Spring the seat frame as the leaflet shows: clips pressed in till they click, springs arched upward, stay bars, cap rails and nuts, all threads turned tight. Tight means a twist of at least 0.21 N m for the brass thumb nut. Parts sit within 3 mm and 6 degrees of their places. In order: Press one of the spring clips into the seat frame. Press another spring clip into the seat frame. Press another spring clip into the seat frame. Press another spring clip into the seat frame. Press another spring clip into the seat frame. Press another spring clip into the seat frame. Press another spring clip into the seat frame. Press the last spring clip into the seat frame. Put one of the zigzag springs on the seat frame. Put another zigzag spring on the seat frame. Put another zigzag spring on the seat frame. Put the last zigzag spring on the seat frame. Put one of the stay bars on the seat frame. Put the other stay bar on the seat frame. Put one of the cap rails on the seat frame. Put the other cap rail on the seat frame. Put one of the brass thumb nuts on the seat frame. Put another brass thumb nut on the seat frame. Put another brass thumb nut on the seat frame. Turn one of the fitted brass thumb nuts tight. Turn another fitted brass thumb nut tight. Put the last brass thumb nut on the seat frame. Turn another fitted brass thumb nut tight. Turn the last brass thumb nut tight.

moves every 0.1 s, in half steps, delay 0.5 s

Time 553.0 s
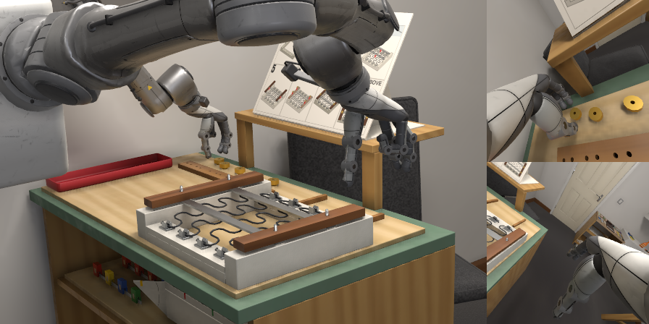C515 R545588556500600500582500558104t509490633i526612635m507613635r489543572e502512461 L474634777502600502437503422039t514477634i526422636m507422636r489457571e400530714

L499498496
hold
hold
hold
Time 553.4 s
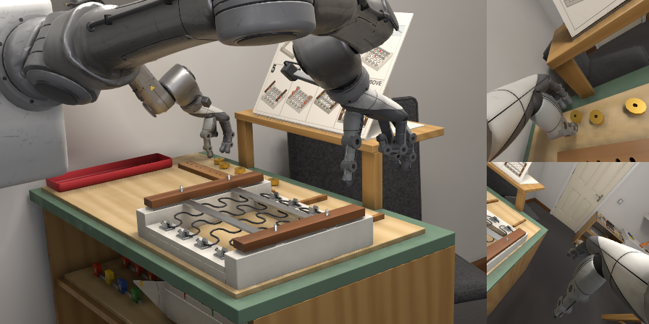C515 R545588556500600500582500558104t509490633i526612635m507613635r489543572e502512461 L474634778502600502437503423039t514477634i526422636m507422636r489457571e400531715

L496510499
L496520499501498498500e498534501
L497526497e491538502
L497524497e500534500
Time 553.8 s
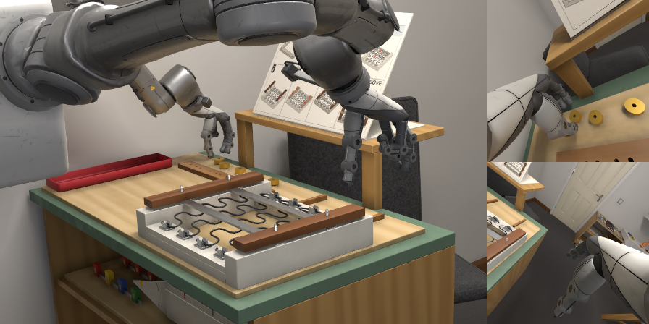C515 R545588556500600500582500558104t509490633i526612635m507613635r489543572e502512461 L474634777502600502437503423039t514477634i526422636m507422636r489457571e400530715

L496514499e503520497
Le505510497
hold
Li500503500m500502500
